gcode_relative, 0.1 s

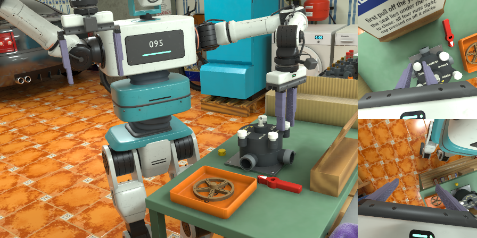R 290 -234 308, 0 0 -100, 0 100 0, 128. L 478 268 112, 0 0 -100, 27 -96 0, 35. Camera 1325 -416 528, -87 35 -34, 40 91 -7

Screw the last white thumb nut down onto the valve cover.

T2 G91 G1 X0.0 Y0.0 Z0.0 A0.0 B0.0 C11.8 S35.2
